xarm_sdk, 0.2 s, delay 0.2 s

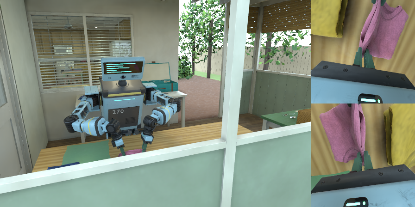R 543 -96 877, 1 26 -97, 100 -3 0, 8. L 554 36 878, 0 -26 -97, -100 3 -1, 8. Base. Camera 1758 -290 1547, -91 32 -26, 33 94 -2
right.set_servo_cartesian([543.5, -95.8, 877.1, 180.0, -14.8, 88.5])
right.set_gripper_position(60)
left.set_servo_cartesian([554.3, 36.3, 878.3, -179.6, -15.0, -91.7])
left.set_gripper_position(60)
base.move(0.0, 0.0, 0.0)

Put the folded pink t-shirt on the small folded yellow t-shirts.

right.set_servo_cartesian([544.6, -98.6, 876.1, 180.0, -15.0, 88.4])
right.set_gripper_position(57)
left.set_servo_cartesian([555.1, 33.4, 877.8, -179.7, -14.8, -91.7])
base.move(23.8, -44.9, 0.0)
